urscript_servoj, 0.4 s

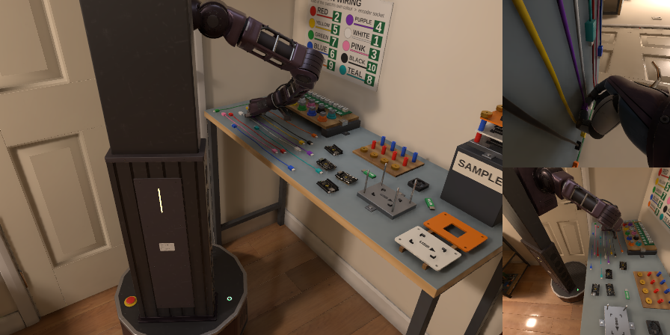R joints -3 67 -37 86 -32 42 3, 374 -289 803, 72 25 -64, -32 95 1, 2, tips 15 28 90, 16 50 92, 5 36 55, -8 34 49, -18 34 45. Torso joints 727. Base. Camera -1053 -221 1446, 85 -4 -53, -4 -100 1
servoj([-0.0452, 1.1636, -0.6449, 1.4995, -0.5667, 0.7327, 0.0556])
rq_move(249)
set_thumb([0.015, 0.028, 0.090])
set_index([0.016, 0.050, 0.092])
set_middle([0.005, 0.036, 0.055])
set_ring([-0.008, 0.034, 0.049])
set_little([-0.018, 0.034, 0.045])
set_torso([0.727])
set_base([0.000, 0.000, 0.0000])

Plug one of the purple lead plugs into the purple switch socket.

servoj([-0.1228, 1.1996, -0.5506, 1.5123, -0.3628, 0.7315, 0.1327])
rq_move(255)
set_thumb([0.016, 0.039, 0.085])
set_index([0.018, 0.037, 0.085])
set_middle([0.005, 0.037, 0.053])
set_ring([-0.009, 0.035, 0.047])
set_little([-0.018, 0.035, 0.043])
set_base([0.000, 0.000, 0.0001])
